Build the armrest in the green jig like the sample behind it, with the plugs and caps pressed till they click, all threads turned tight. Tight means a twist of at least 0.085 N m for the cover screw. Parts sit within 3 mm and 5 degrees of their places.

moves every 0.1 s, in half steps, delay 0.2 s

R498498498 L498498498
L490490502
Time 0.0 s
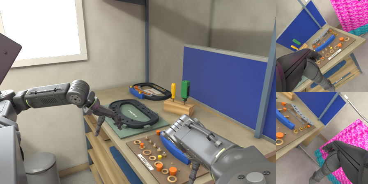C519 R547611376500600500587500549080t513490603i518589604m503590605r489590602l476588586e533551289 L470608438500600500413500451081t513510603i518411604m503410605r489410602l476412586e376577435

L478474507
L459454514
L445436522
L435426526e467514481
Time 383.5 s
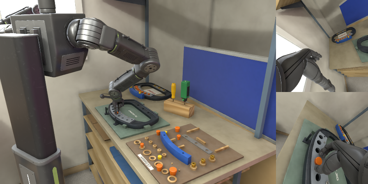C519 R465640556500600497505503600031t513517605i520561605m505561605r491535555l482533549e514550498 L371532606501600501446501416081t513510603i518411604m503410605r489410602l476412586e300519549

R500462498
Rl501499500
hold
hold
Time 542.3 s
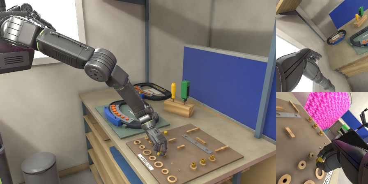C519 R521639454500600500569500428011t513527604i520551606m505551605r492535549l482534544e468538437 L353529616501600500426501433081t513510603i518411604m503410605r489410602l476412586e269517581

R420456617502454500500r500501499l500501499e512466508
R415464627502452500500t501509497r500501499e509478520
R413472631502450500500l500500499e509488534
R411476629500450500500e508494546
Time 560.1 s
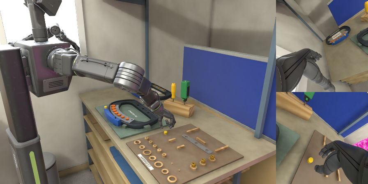C519 R535639501500600500598500520030t512518604i519561605m505560605r492533555l482533550e493553435 L383562639501600500425501433081t513510603i518411604m503410605r489410602l476412586e299549603

R499544520
R498540512
R498532506
R498522502
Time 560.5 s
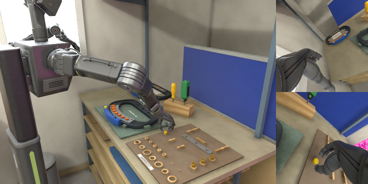C519 R536645504500600500598500520030t512518604i519561605m505560605r492533555l482533550e495555441 L383562639501600500425501433081t513510603i518411604m503410605r489410602l476412586e299549604

hold
hold
hold
hold
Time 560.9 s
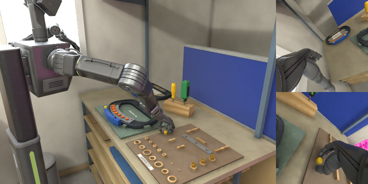C519 R535648505500600500598500520030t512518604i519561605m505560605r492533555l482533550e496557443 L383562639501600500425501433081t513510603i518411604m503410605r489410602l476412586e299549603

Rt500503500i500497500m500498500
Rt500505500i500495500m500495500
Rt500505500
Rt500505500i500495500m500495500
Rt500504500i500495500m500495500
Rt500504500i500495500m500495500
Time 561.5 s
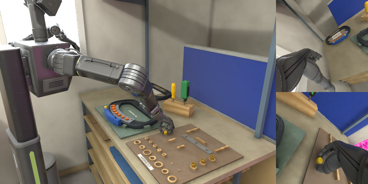C519 R535648505500600500598500520020t513523604i519556605m505555605r492533555l482533550e496557443 L383562639501600500425501433081t513510603i518411604m503410605r489410602l476412586e299549603

Rt500504500i500495500m500495500
Rt500504500i500495500m500495500
Rt500501500i500499500m501500500
Rt500506498i500498499m500498499
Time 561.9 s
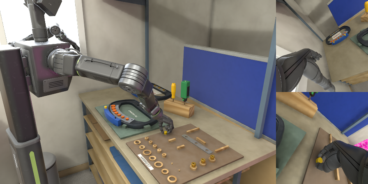C519 R536648505500600500598500520013t513525605i520552606m505551605r492533555l482533550e496557443 L383562639501600500425501433081t513510603i518411604m503410605r489410602l476412586e299549603

Rt501511496i499496498m500497497r500500498l500500498
Rt501511496m500495497l501500498
Rt501510497i499494498m500494498r500500497
Rl501501498
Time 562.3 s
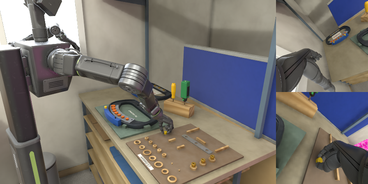C519 R536648505500600500598500520010t513528604i520551605m505551605r492533553l482533548e496557443 L383562639501600500425501433081t513510603i518411604m503410605r489410602l476412586e299549603

Rr500500498
Rr500500498l500500498
hold
Rr500500498l500500498
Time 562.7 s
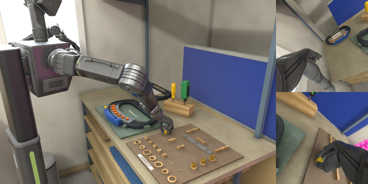C519 R535648505500600500598500520010t513527604i520551605m505550605r492533551l483533546e496557443 L383562639501600500425501433081t513510603i518411604m503410605r489410602l476412586e299549603

hold
R500494498
R500472500r499501498l500501499
R498448500
R488430504500496500500
R478424505498488500500
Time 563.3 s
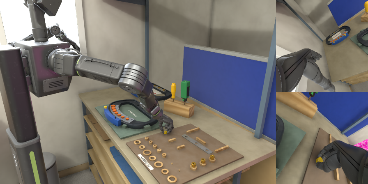C519 R536647505500600500598500520010t513527604i520551605m505550605r492534549l482534544e495556442 L383562639501600500425501433081t513510603i518411604m503410605r489410602l476412586e299549603

R463432513498476500500r500501499l500501499
R451444516500462500500
R441458520500454500500
R433466524500448500500
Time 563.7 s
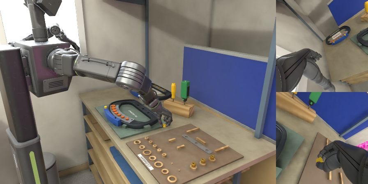C519 R532636506500600500596500527010t513527604i520551605m505550605r492534547l482535543e493552436 L382562639501600500425501433081t513510603i518411604m503410605r489410602l476412586e299549603

R429472525500446500500
R427476525500446500500r500501500
R429482525500446500500
R429486525500446500500
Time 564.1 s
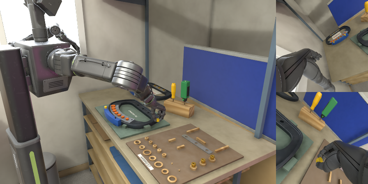C519 R521630510500600499584500555010t513527604i520551605m505550605r492535547l482535543e490551431 L383562639501600500425501433081t513510603i518411604m503410605r489410602l476412586e299549604

R429490525500446502500
R429492525500446502500
R429494525500446502500
R427496525502446500500
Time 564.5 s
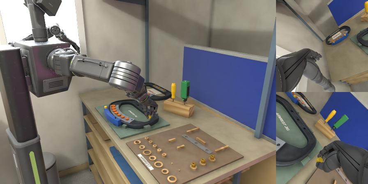C519 R512628514501600499567500574010t513527604i520551605m505550605r492536547l482535543e489551429 L383562639501600500425501433081t513510603i518411604m503410605r489410602l476412586e299549604

R427498525502446500500
R427498525502446500500
R427498525500448502500
R429498525500448502500
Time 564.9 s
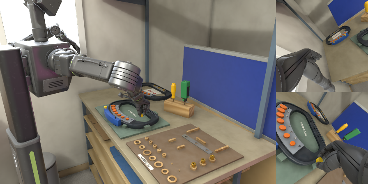C519 R501628518501600499543500590010t513527604i520551605m505550605r492536547l482535543e489551430 L383562639501600500425501433081t513510603i518411604m503410605r489410602l476412586e299549604

R429500525500446502500
R429500525502446502500
R427500525506448500500
R423500525510450502500
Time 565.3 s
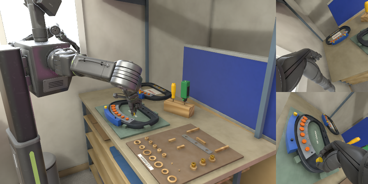C519 R488628522500600499513501599010t513527604i520551605m505550605r492536547l482535543e491551433 L383562639501600500425501433081t513510603i518411604m503410605r489410602l476412586e299549604

R419500525514450503500
R419500525518450505500e513510529
R423504525520450505500e515510531
R429512523520452507500e515516533
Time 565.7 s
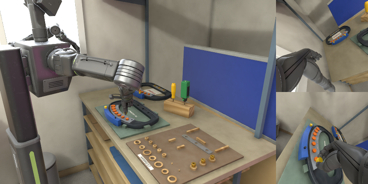C519 R478628526499600504489496599010t513527604i520551605m505550605r492536547l482535543e493551437 L383562639501600500425501433081t513510603i518411604m503410605r489410602l476412586e299549604

R443524516520454507500e517512539
R462534511518460505500e517510539
R480530505514472503500e513506531
Re507504518
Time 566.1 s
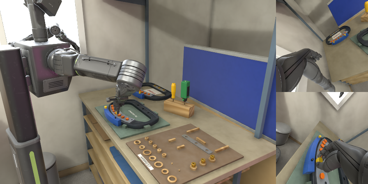C519 R467631530493599514462484591010t513527604i520551605m505550605r492536547l482535543e496553442 L382562639501600500425501433081t513510603i518411604m503410605r489410602l476412586e299549604

hold
hold
hold
hold
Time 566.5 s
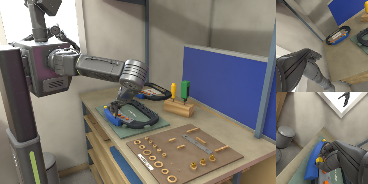C519 R466633531491598517456481588010t513527604i520551605m505550605r492536547l482535543e497554444 L382562639501600500425501433081t513510603i518411604m503410605r489410602l476412586e299549604

R502508498500500506500
R504512500500498512500
R504514502
R502512502
